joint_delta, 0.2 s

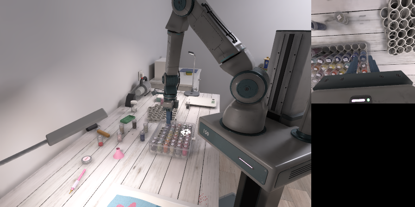R joints 56 38 -14 130 36 16 -63, 196 -344 819, 1 1 -100, -63 -78 -1, 31. Torso joints 542. Base. Camera 612 454 1276, -36 -85 -37, -92 39 0

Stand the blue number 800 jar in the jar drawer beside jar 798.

R500500500500500500500510 B500500500
